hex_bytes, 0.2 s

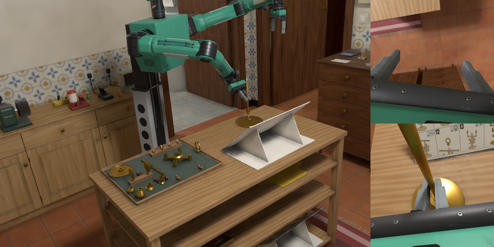R 288 755 2009, 45 62 -65, -82 0 -57, 9. L 523 419 2249, 0 100 0, -28 0 96, 110. Base. Camera 902, -4 40 92, 99 10 0

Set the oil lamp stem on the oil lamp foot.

7A17DC85B800800800FFF800800800800800800000800800800
